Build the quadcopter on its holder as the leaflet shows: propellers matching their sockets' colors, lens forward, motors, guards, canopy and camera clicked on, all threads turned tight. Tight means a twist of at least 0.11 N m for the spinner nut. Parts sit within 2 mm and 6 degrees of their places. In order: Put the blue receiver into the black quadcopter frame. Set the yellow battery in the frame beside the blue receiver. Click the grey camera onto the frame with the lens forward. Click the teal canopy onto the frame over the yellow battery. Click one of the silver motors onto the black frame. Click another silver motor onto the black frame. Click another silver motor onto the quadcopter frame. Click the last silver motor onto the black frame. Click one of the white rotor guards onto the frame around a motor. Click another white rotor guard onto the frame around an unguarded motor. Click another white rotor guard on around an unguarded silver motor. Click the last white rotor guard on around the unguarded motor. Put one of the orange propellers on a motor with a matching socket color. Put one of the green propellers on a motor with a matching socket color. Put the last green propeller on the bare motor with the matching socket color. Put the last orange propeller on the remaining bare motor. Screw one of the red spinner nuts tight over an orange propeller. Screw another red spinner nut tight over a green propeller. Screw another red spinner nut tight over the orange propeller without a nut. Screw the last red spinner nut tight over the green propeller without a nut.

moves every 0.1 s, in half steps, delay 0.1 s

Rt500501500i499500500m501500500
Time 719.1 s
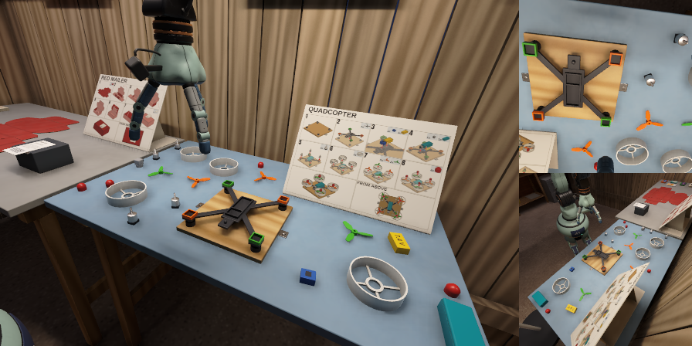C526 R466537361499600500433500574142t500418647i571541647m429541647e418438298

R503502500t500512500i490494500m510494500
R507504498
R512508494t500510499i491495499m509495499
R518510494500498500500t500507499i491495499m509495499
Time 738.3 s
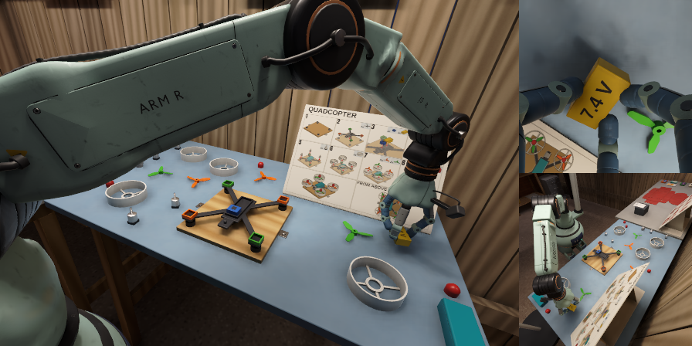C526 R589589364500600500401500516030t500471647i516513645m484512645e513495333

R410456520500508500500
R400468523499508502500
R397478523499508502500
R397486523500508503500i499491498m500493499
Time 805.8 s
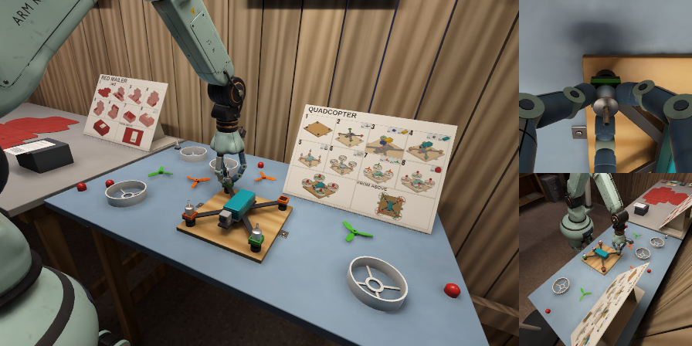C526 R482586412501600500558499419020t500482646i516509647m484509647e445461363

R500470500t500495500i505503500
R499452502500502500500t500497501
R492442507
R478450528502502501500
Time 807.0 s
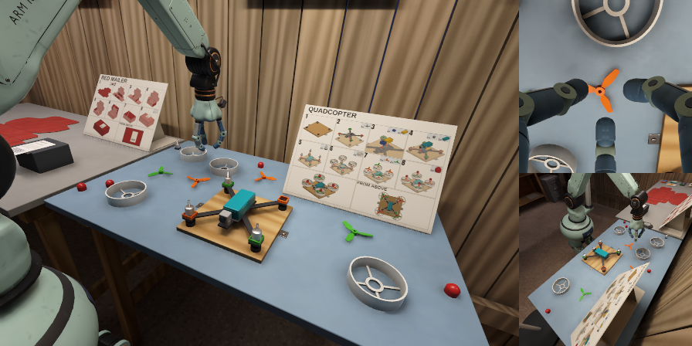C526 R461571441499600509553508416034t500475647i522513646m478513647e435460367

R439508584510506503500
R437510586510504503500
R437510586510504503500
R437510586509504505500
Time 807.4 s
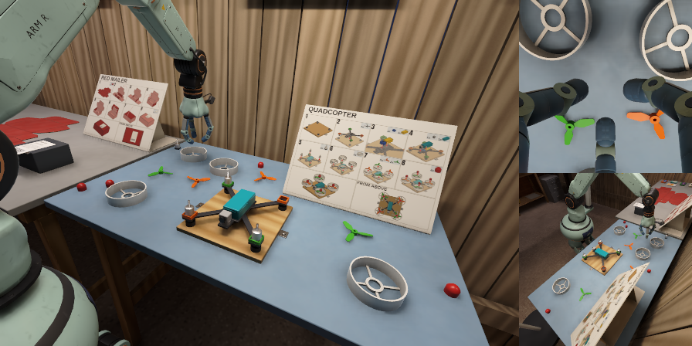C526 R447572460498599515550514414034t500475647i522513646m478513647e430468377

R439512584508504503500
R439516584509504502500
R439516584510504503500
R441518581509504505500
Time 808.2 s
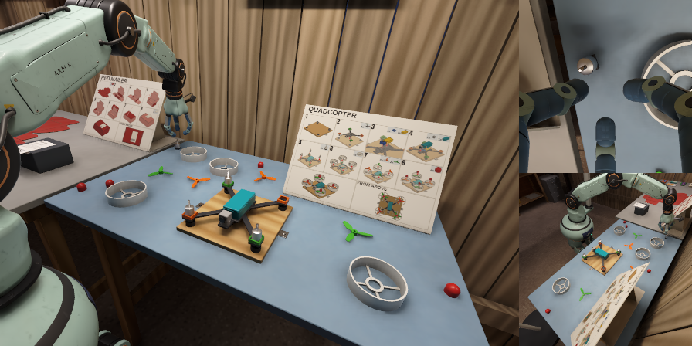C526 R421580496495597525544525414034t500475647i522513646m478513647e419495396

R485526526504502501500
R492518514
R496510505
R500504500502500501500
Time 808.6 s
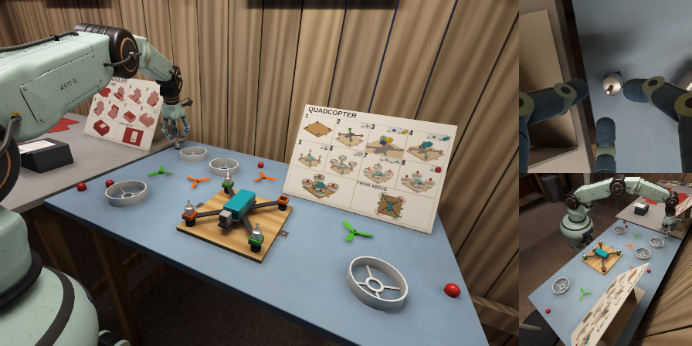C526 R417585502495596528542527414034t500475647i522513646m478513647e417505400

hold
hold
hold
R502512501
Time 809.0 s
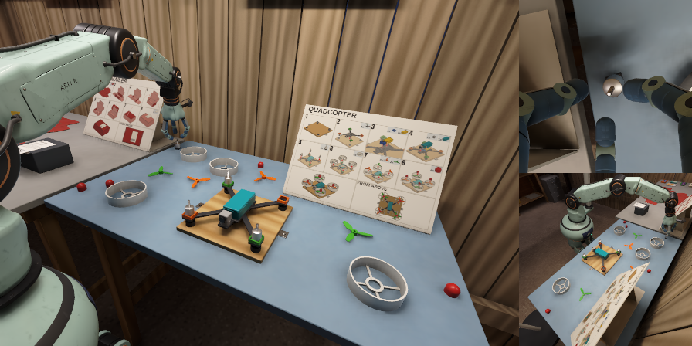C526 R417585502494596528542528414034t500475647i522513646m478513647e417505400

R500524503
R500536503500502500500
R500542500
R500540500
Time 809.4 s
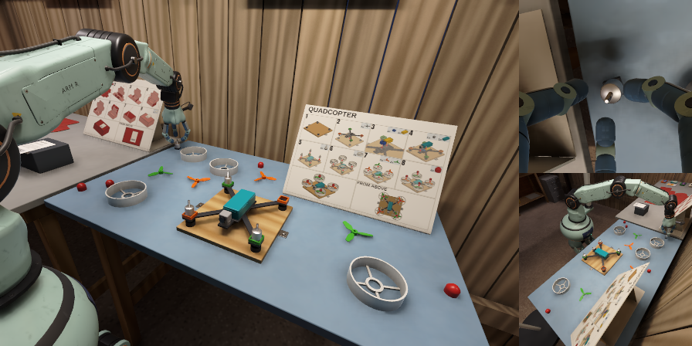C526 R417590503494596528541528413034t500475647i522513646m478513647e417508400

R500528500
R500518500
hold
R500502500
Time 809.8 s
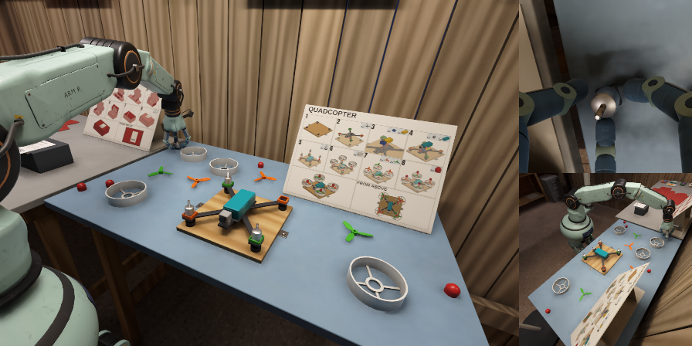C526 R417597502494596528541528413034t500475647i522513646m478513647e417511401

hold
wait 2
Rt500505500i496498500m504498500
hold
Rt500505500i496498500m504497500
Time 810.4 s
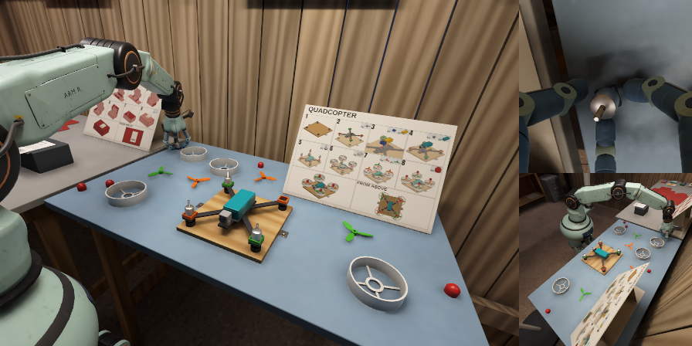C526 R417597502494596529541528413033t500476647i521512646m479512647e417511401

Rt500505500i496497500m504497500
Rt500505500i496497500m504497500
Rt500505500i496497500m505498500
Rt500501500i499500500m501500500
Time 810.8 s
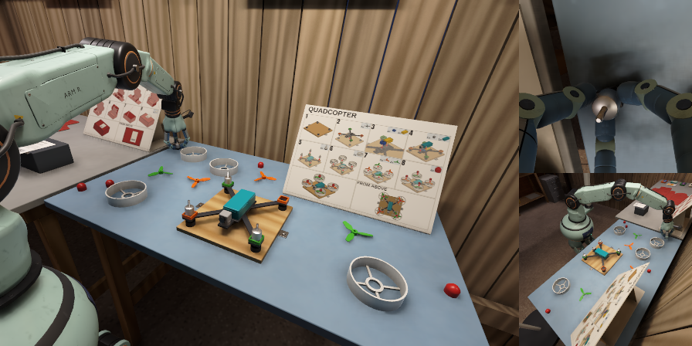C526 R417597502494596529541528413021t500483647i516510647m483509647e417511401

Rt500507496i491495495m509495495
Rt500514492i483490489m517490489
Rt500518490i478487486m523487485
R500492500
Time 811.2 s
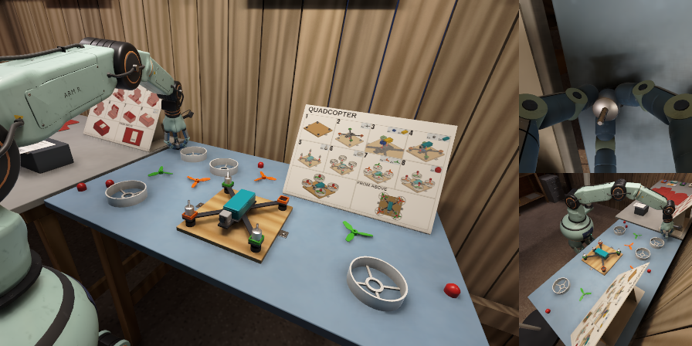C526 R417597502494596528541528413017t500485646i515509646m485508646e417511401

R500476500
R508458493500496500500
R518442481500488500500
R536436465500482500500
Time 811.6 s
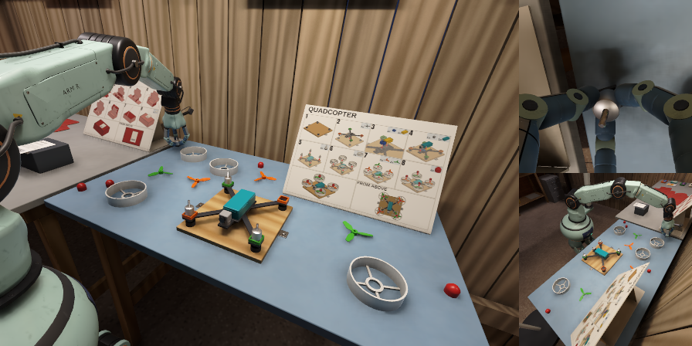C526 R417592502494596529542528414016t500486645i515509646m485508646e417507400

R553442445500478500500
R566452433499474502500
R573464427497472500500
R576474423497472500500
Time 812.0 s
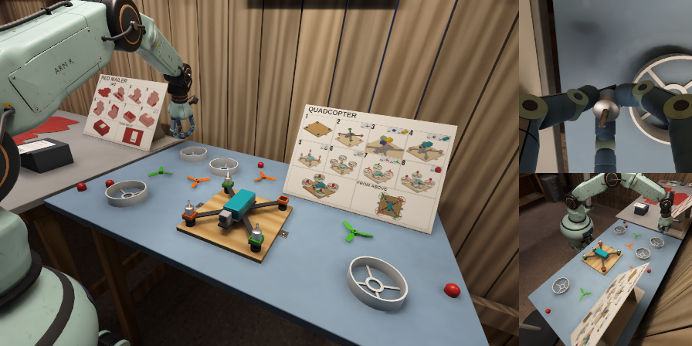C526 R428580491489595528556529422016t500486645i515508646m485508646e424489393

R578480421498472499500
R579486422498472499500
R579490422497472500500
R579494420497472500500
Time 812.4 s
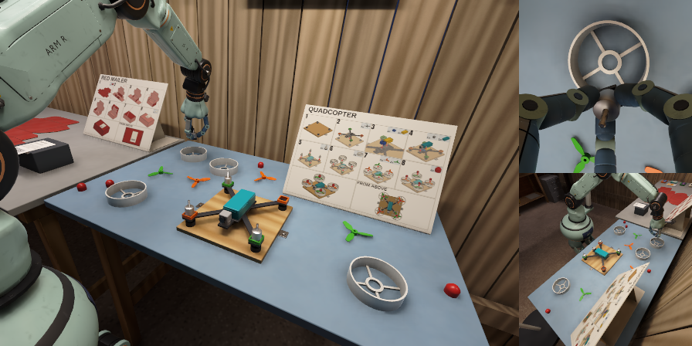C526 R444575474484596525571529436016t500486645i515508646m485508646e433476383

R578496421498474499500
R578498421498474499500
R578500421497472500500
R581500421497472500500
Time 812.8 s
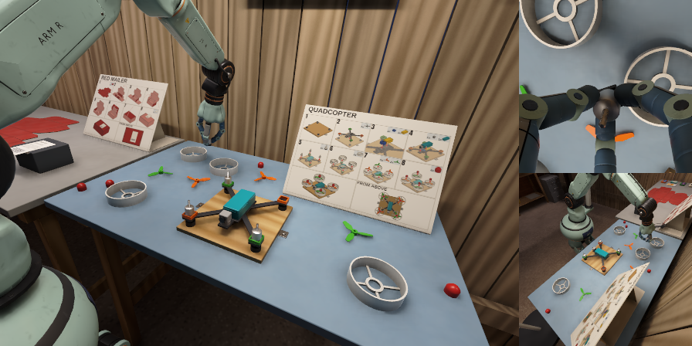C526 R461574456480596521583528451016t500486645i515508646m485508646e441470375

R579502422498472499500
R576504423498472499500
R578502421498472499500
R579504422498474499500
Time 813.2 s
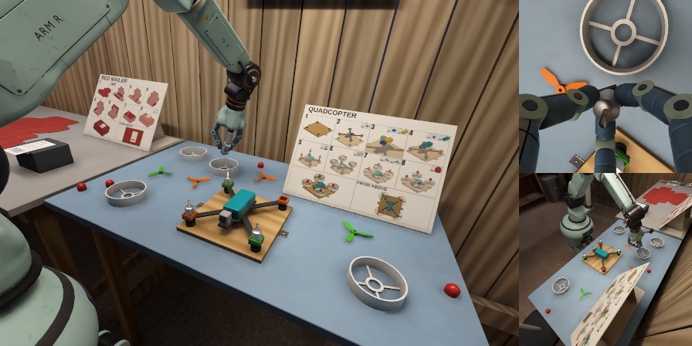C526 R478574439476596516591528470016t500486645i515508646m485508646e449468369

R578504424497474500500t500515492i478489486
R578506421497472500500
R578508421500472500500
R576508423500474500500
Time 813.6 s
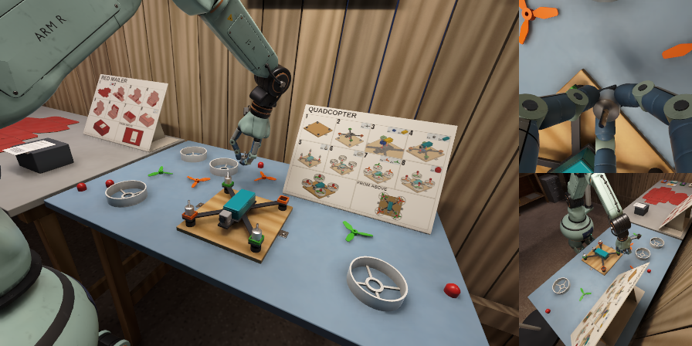C526 R496575421473596510595528489016t500486645i514509646m485508646e458470363

R576508423498474499500
R574512426498474499500
R569514432498476499500
R559516442498478499500
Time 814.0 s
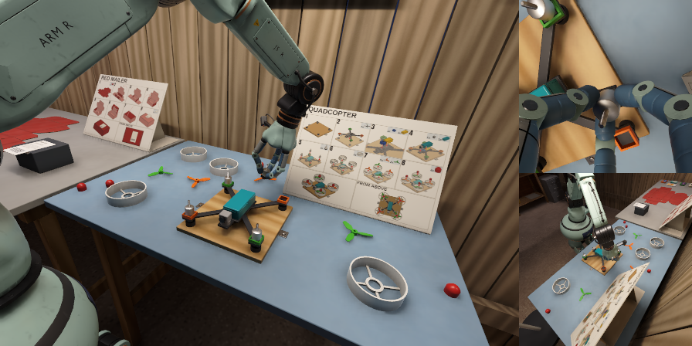C526 R512577404471596505596528509016t500486645i514509645m485508646e467473358

R545518456498482499500
R528516471498490499500i479488487m523488485
R515514484498494499500
R508510493
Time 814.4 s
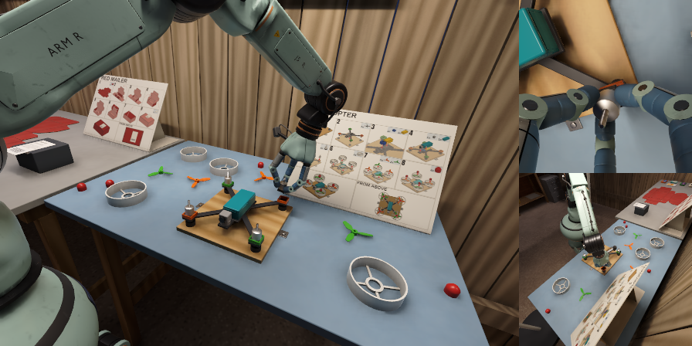C526 R522580394471596501594528521016t500486645i514509645m485508646e474478356

R502508497500498500500
R501504498500498500500
hold
hold
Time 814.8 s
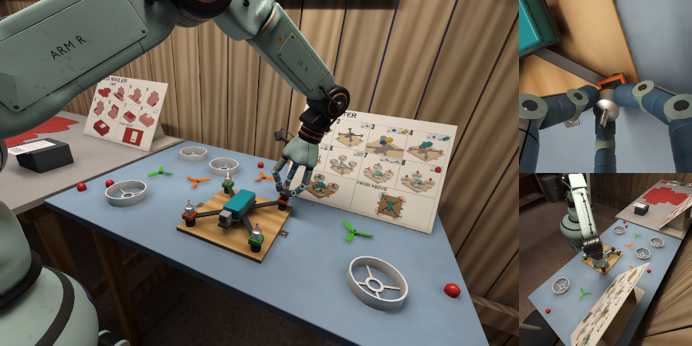C526 R523582393471596500593528523016t500486645i514509646m485508646e475479356

R499504502498500496500
R498506503497502490500
R496506505497502488500
R498506503497502488500
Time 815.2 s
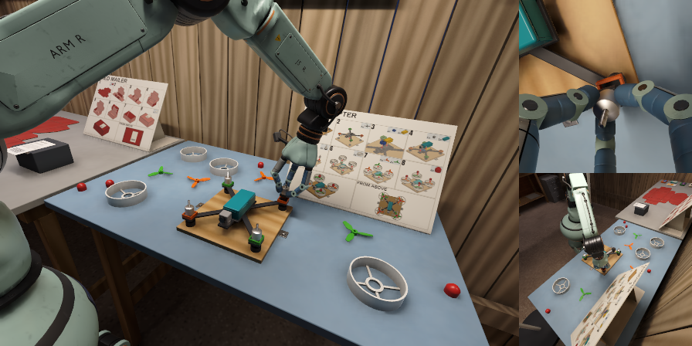C526 R523583393474597499594525522016t500486645i514509646m485508646e473478356

R499504502497502490500
R500504500498502493500
R500506500
R500506500
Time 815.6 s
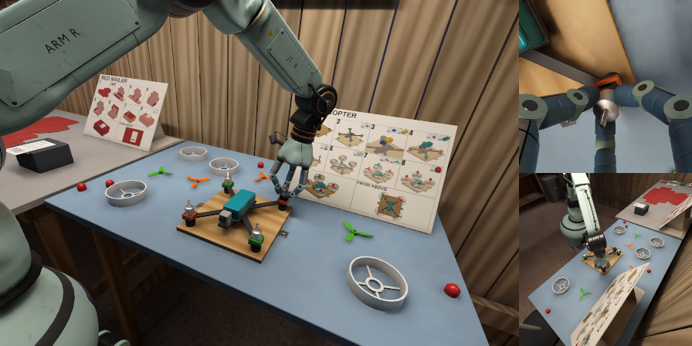C526 R523584393482598498596519520016t500486645i514509646m485508646e471476357

R500508500
R500510500
hold
hold
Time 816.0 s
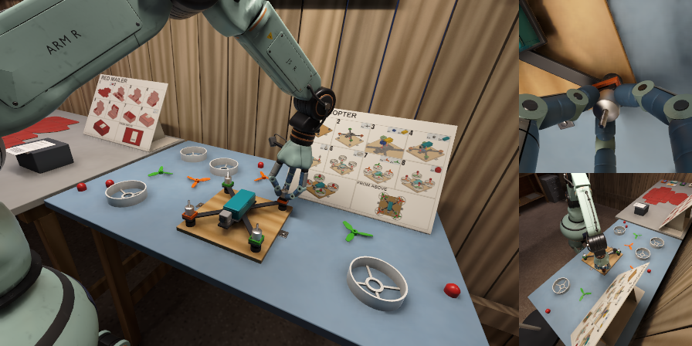C526 R523586393482598497596518520016t500486645i514508645m485508646e471477357

hold
hold
R500506500t500516492i476488485m525488483
R502512501t500517491i475487484m527487482
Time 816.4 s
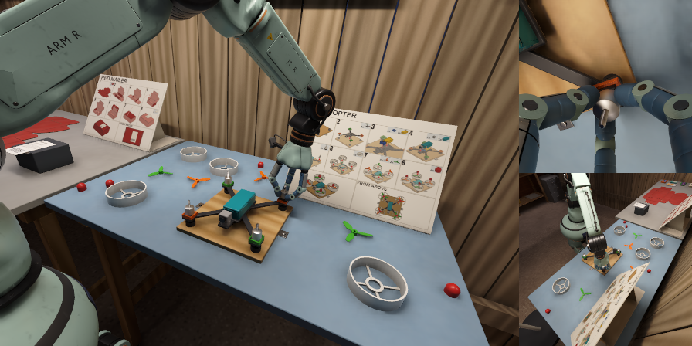C526 R523586393482598497596518520016t500486645i514508646m485508646e471477357

R502514501m527487481
R499516502m527488482
R499520502
R499522502t500519489i476486484m525487484
